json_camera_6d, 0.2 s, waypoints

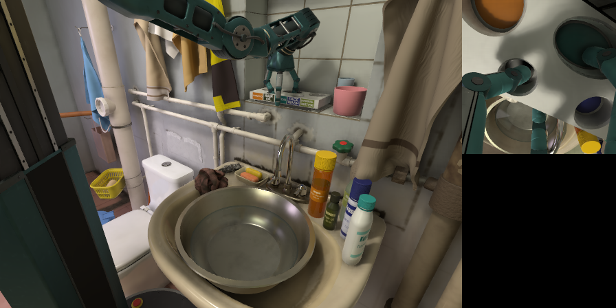R 173 -214 844, 4 82 57, 75 35 -56, 72, tips 0 -20 152, 53 31 154, -44 26 155. Base. Camera 577, -1 -91 -42
{"arm": {"position": [0.173, -0.214, 0.844], "rotation": [0.663, -0.447, 0.600, 0.747, 0.350, -0.565], "gripper": 0.072, "thumb": [0.000, -0.020, 0.152], "index": [0.053, 0.031, 0.154], "middle": [-0.044, 0.026, 0.155]}, "base": [0.000, 0.000, 0.000]}

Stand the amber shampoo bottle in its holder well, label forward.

{"arm": {"position": [0.174, -0.213, 0.845], "rotation": [0.663, -0.447, 0.601, 0.747, 0.350, -0.565], "gripper": 0.072, "thumb": [0.000, -0.020, 0.153], "index": [0.052, 0.030, 0.153], "middle": [-0.043, 0.025, 0.153]}, "base": [0.000, 0.000, 0.000]}
